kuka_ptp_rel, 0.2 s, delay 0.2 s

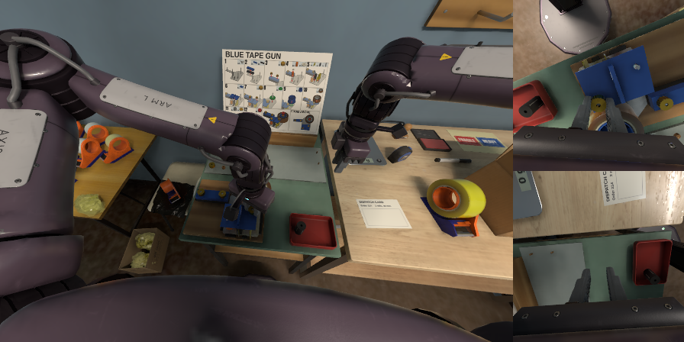R joints 128 39 -125 104 -74 25 60, 484 -207 1033, 0 -1 -100, -100 0 0, 25. L joints 110 22 -107 123 -72 10 163, 347 41 960, 0 0 -100, 45 89 0, 22. Torso joints 735. Base. Head 6 53. Camera 130 6 1438, 60 6 -80, 10 -100 0

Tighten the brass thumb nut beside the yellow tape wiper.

L: PTP_REL {A1 1.98, A2 -0.69, A3 -1.89, A4 0.16, A5 2.04, A6 0.91, A7 -24.46}
L: GRIP(12.6)
